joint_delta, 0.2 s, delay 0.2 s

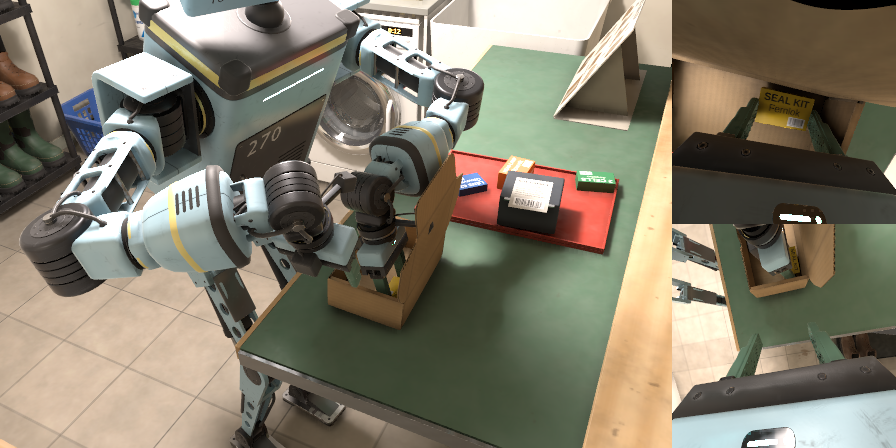R joints 107 62 -71 107 112 -90 -57, 451 -262 1035, -10 41 -91, 97 22 0, 65. L joints 104 -1 -99 91 66 -87 109, 439 -76 857, 24 6 -97, 23 -97 -1, 67. Torso joints 434. Base. Camera 943 -813 1662, -53 61 -59, 78 63 -5

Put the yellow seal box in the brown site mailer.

R503500502499501498501500 L497499496494495507497490 B500500500
